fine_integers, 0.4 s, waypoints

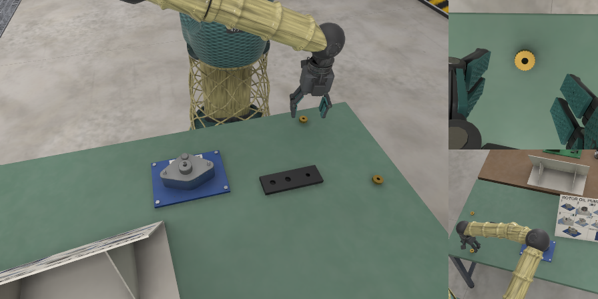R 559 188 66, 2 1 -100, 16 99 1, 80. Camera 1170 -133 664, -63 5 -78, 11 99 -2
55900,18772,6562,2504,31144,125,7971

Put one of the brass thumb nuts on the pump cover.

54722,18683,1872,2525,31306,128,4383
